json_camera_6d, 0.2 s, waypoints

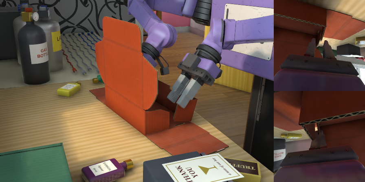R -48 -16 971, -63 77 -10, 52 31 -80, 2. L 106 22 801, -57 82 -6, 54 32 -77, 28. Base. Camera 1119, 0 -93 -36
{"right": {"position": [-0.048, -0.016, 0.971], "rotation": [0.586, 0.553, 0.592, 0.515, 0.310, -0.799], "gripper": 0.002}, "left": {"position": [0.106, 0.022, 0.801], "rotation": [0.619, 0.469, 0.630, 0.544, 0.323, -0.774], "gripper": 0.028}, "base": [0.000, 0.000, 0.000]}

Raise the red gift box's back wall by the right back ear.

{"right": {"position": [-0.048, -0.007, 0.975], "rotation": [0.610, 0.517, 0.600, 0.521, 0.308, -0.796], "gripper": 0.000}, "left": {"position": [0.105, 0.027, 0.801], "rotation": [0.617, 0.471, 0.631, 0.546, 0.322, -0.774], "gripper": 0.028}, "base": [0.000, 0.000, 0.000]}
